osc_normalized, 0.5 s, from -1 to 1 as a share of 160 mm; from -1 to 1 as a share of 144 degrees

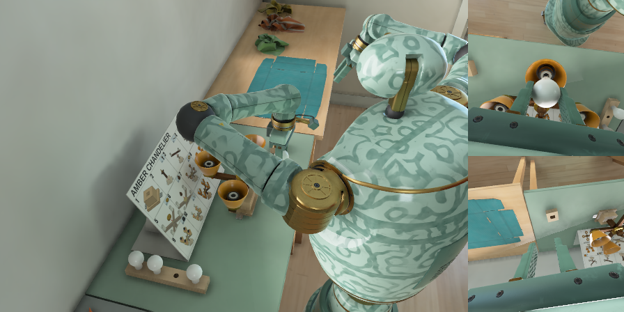R 478 -367 327, 35 33 -88, -68 73 0, 31. L 361 14 244, 0 0 -100, -49 87 0, 43. Base. Camera -279 684 1047, 60 -46 -66, -63 -78 -3

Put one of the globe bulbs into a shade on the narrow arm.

[0.000, 0.000, 0.000, 0.000, 0.000, 0.000, 0.44, 0.011, 0.003, -0.070, 0.000, 0.000, 0.000, 0.40, 0.000, 0.000, 0.000]
